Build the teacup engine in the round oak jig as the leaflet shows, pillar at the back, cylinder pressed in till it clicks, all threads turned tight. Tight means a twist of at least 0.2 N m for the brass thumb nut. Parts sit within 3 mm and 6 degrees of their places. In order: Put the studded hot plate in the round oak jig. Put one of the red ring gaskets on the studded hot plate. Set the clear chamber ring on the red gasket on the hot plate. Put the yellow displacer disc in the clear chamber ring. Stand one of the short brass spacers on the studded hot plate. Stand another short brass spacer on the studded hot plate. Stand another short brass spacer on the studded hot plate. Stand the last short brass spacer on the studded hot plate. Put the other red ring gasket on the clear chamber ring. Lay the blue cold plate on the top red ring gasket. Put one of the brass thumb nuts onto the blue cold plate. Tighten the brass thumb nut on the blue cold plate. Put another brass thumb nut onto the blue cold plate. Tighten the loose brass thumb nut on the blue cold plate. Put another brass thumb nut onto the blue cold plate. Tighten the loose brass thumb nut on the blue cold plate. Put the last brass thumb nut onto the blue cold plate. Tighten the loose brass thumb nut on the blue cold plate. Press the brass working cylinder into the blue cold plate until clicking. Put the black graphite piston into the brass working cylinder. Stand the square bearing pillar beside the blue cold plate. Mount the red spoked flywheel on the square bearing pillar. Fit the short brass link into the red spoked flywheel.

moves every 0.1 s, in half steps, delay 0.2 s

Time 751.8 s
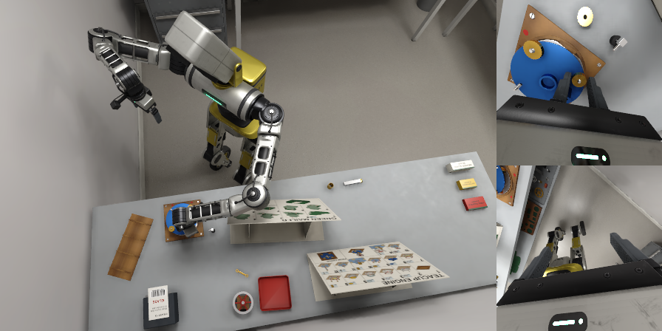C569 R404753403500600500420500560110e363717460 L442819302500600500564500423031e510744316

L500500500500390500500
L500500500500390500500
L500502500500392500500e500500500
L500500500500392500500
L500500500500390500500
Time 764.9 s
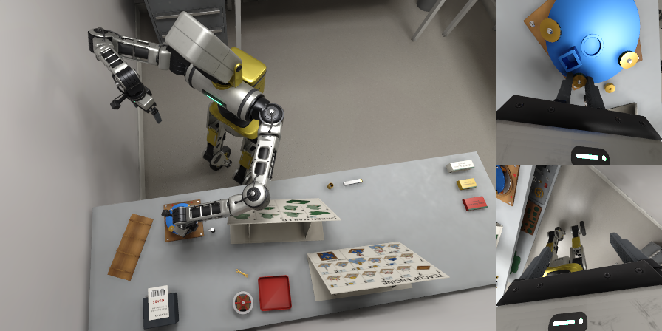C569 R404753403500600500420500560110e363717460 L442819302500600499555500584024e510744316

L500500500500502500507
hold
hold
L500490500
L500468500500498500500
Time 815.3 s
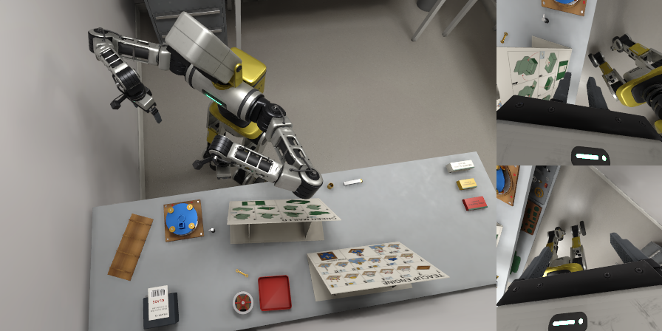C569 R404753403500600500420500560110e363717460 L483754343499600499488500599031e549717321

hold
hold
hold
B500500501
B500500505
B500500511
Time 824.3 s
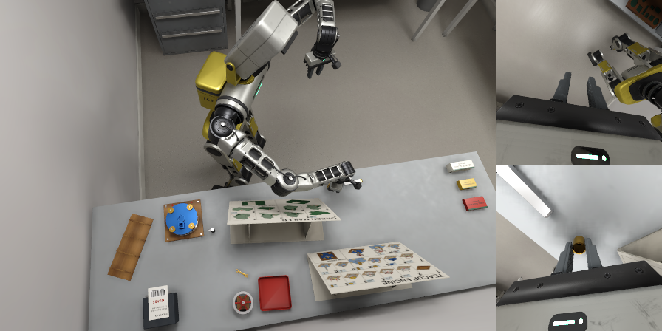C569 R601825352500600500470500405023e536751331 L573753452500600500408500461031e577716522

R450440510
R425450514500502500500e455464447
R404466519500504500500e446468445
R395474521
R393476520500502503500
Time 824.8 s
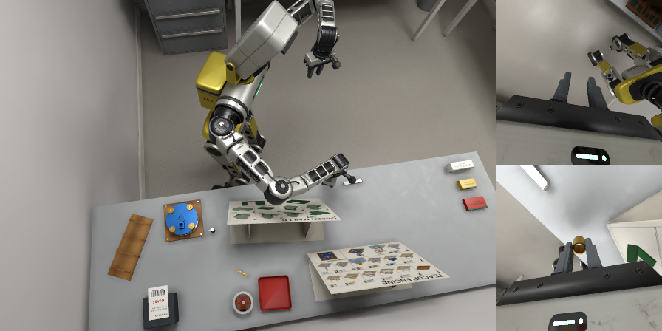C569 R583812355501600500468500405023e525742318 L573753452500600500408500461031e577716522

R399474519500502503500
R404476519502502501500
R418480516502502501500
R433484513
R450488510500502503500e477486488
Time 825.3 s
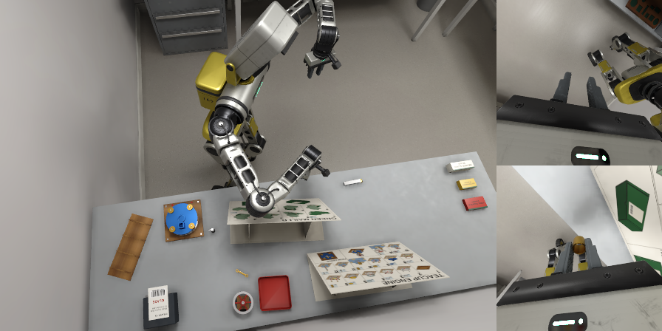C569 R559807360501600500466501406023e510739308 L573753452500600500408500461031e577716522

R465492507e483488492
R482496504e491498496
R494500501500500500500
R500500500
hold
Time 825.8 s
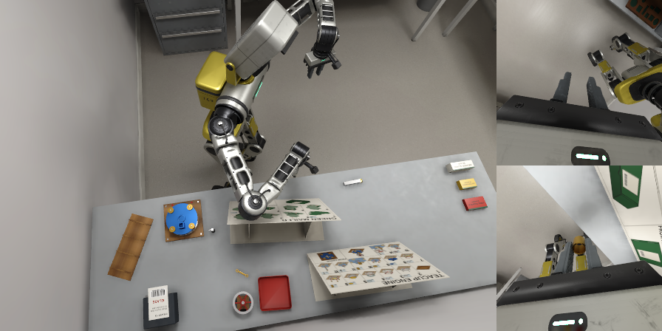C569 R551805361500600500465500406023e506738306 L573753452500600500408500461031e577716522

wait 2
B500500498
B500500492
B500500483
B500500473
R498500499 B500500463
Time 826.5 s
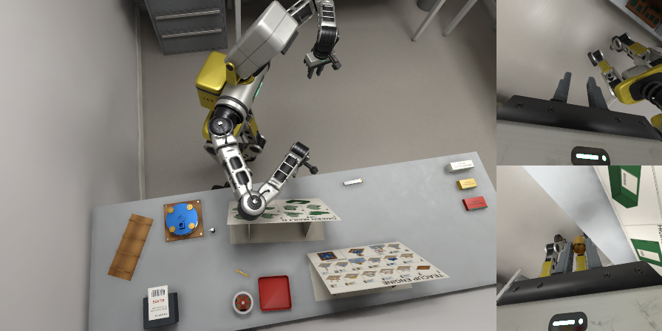C569 R549804360500600500463500407023e503738306 L573753450500600500407500463031e579716519

B500500455
L500500497 B500500448
B500500441
B500500435
B500500430
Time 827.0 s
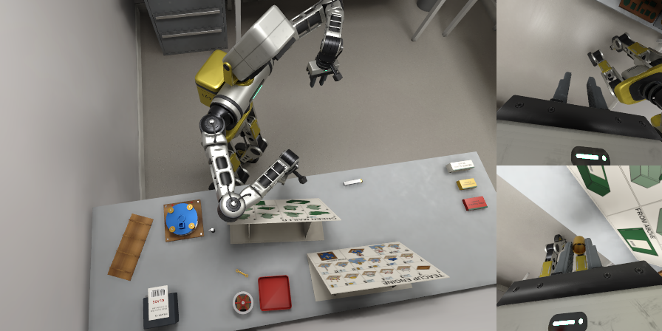C569 R535804350500600500447501415023e479738305 L575753433500600500402500481031e593716501

B500500426
R498500499 B500500423
B500500421
B500500420
B500500421
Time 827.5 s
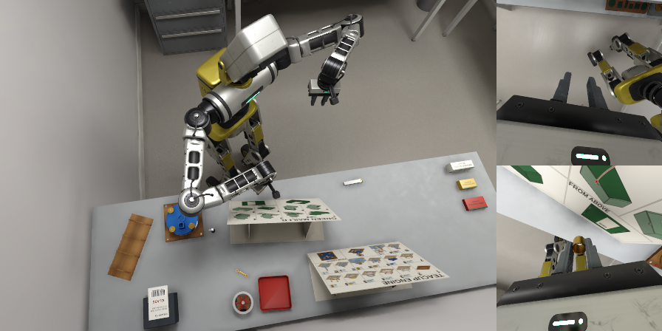C569 R510805339500600500425501434023e444738312 L572753408500600500400500509031e609716468

B500500422
B500500424
B500500428
B500500434
R502500501 B500500439
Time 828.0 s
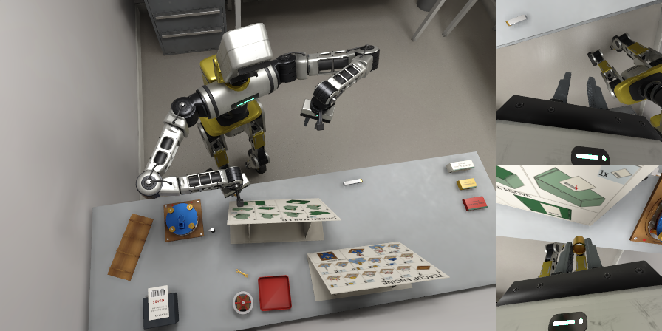C569 R484805337501600500410501456023e411738330 L563753386500600500407500536031e614716431

B500500445
B500500453
B500500461
L502500501 B500500469
B500500478
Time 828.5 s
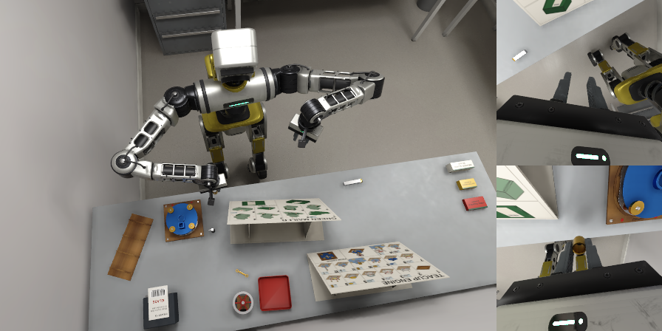C569 R463805340501600500403501478023e392738347 L551753371500600500417500556031e611716406

B500500488
R503500500 L502500501
hold
hold
hold
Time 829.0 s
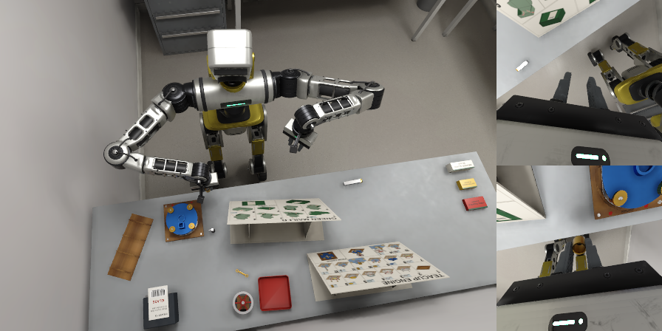C569 R460805341500600500402501482023e389738351 L548753368500600500419500559031e610716401

R480500480
R458500459
R438500439
R424498424
R416498418
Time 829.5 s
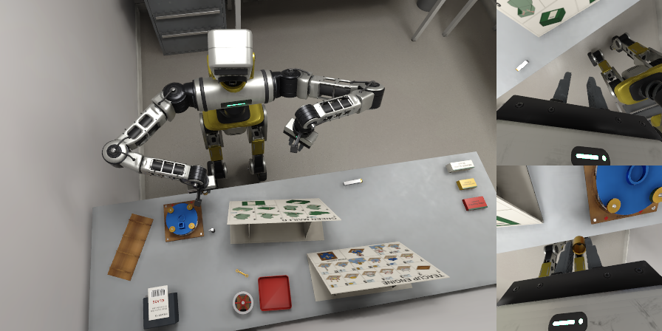C569 R452805333501600500402501482023e384738355 L548753368500600500419500559031e610716401

R416502418
R430516430
R447530448e499504502
R470538470e501502498
R488536489e506510495
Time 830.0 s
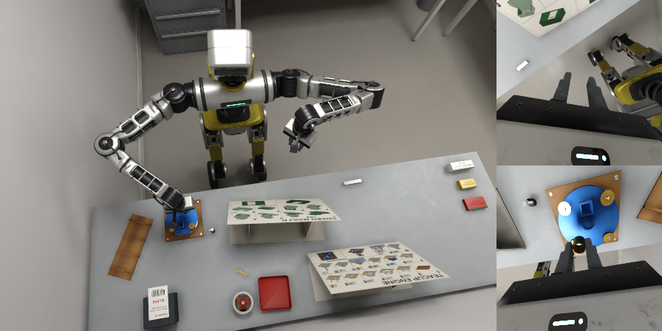C569 R432808313501600501402501482023e379738360 L548753368500600500419500559031e610716401

R498522499
hold
hold
hold
R500500500
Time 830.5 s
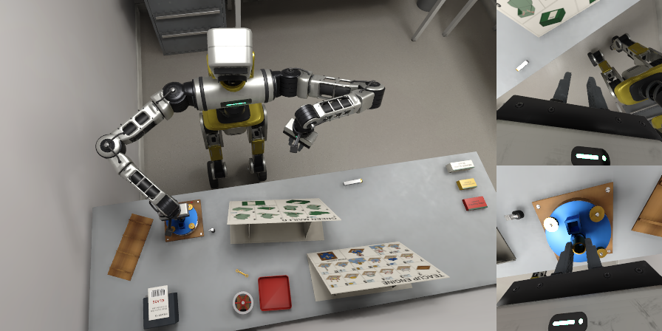C569 R430813312500600500402500482023e379740360 L548753368500600500419500559031e610716401

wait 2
R501500498500502500500
R503502500502502501500
R503502500
R503504500
R500506500
R500508500
